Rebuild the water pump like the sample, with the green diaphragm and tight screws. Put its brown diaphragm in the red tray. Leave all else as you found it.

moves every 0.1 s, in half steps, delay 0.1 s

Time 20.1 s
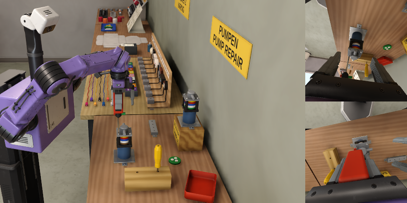C525 R464665587500600499489501599046e415608520 L467681621506583444599500511080e422659720

hold
R501512502
hold
hold
hold
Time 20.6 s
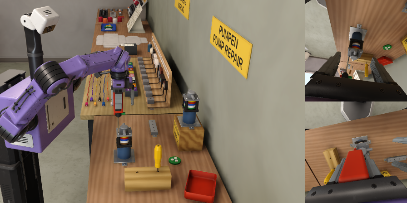C525 R464665587500600499489501599046e415608520 L467681621506583444599500511080e422659720

hold
hold
hold
R501514502
hold
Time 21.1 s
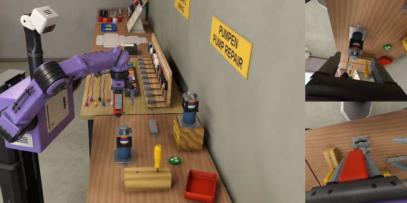C525 R464665587500600499489501599046e415608520 L467681621506583444599500511080e422659720

R501514502
R500512500
R500502500
R499490503
R494478519
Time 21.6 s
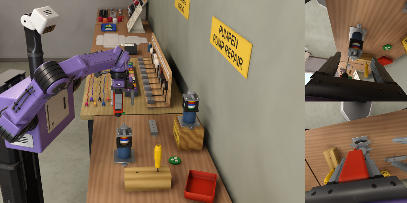C525 R464665587500600499489501599046e415608520 L467681621506583444599500511080e422659720

R489466540
R487472564
R492488573e512502559
R499510558
R502520529
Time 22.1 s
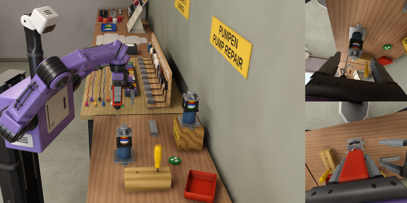C525 R463661598499600499489501599046e415606528 L467680621506583444599500511080e422658720

R502518506
hold
hold
hold
hold
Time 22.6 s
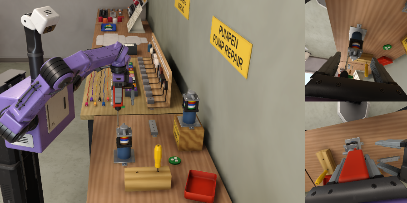C525 R463663600499600500489500599046e416607530 L467681620506583444599500511080e422658720

R500506500
R500514500
R499522498
R498520501
R499516503
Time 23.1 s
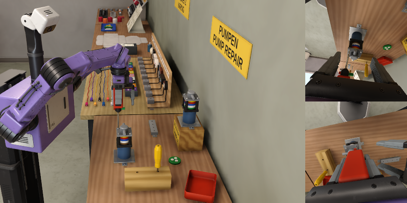C525 R463666600499600499489501599046e417608530 L467681620506583444599500511080e422658720

hold
R501516502501498502500
hold
hold
hold
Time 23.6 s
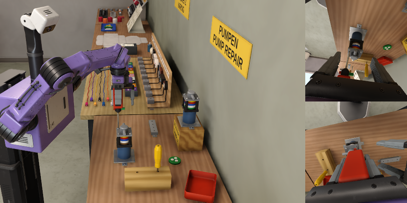C525 R463666600500600499490501599046e417608531 L467681621506583444599500511080e422658720

hold
R501512502
hold
hold
hold
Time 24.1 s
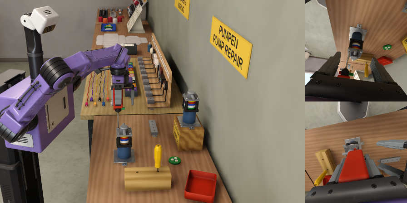C525 R463666600500600499489501599046e417608531 L467681621506583444599500511080e422659720

hold
R501512502
hold
hold
R501512502
